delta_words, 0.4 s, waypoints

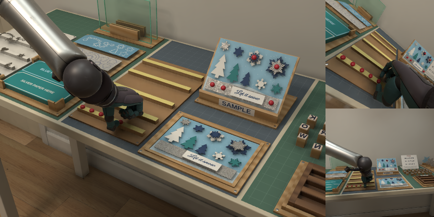R -112 634 831, 3 100 5, 54 -6 84, 9, tips 17 29 106, 18 64 108, 6 43 74, -10 40 66, -21 39 60. Base. Camera 644, -1 58 81, 100 2 0

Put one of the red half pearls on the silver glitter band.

R down 2 tipaway 0 close 7t500504500i500495500m499500500r499500500l500500500 B500500500
